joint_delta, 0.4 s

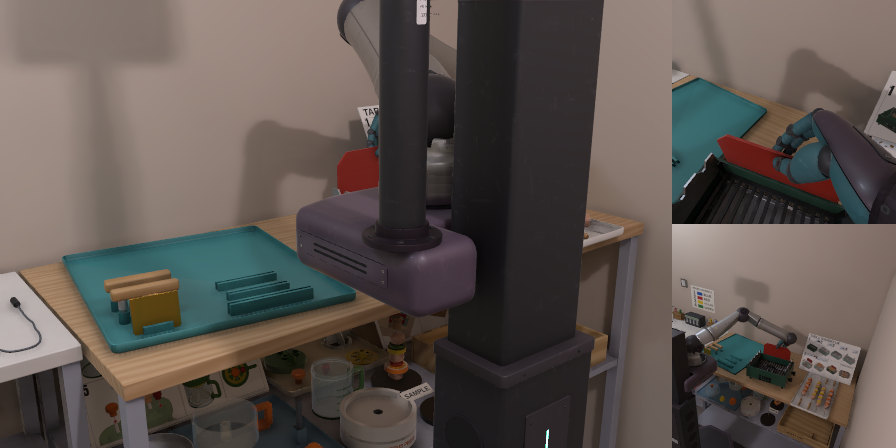R joints 23 70 -55 64 98 94 -75, 562 -313 216, -2 53 -84, 99 9 3, 0, tips 15 40 124, 24 54 125, 7 53 126, -10 43 56, -22 42 51. Torso joints 757. Base. Camera -650 665 520, 78 -56 -29, -59 -81 -1

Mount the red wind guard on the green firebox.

R502502505506505497488500t502518493i498493497m499489494r500500500l500500500 B500500500
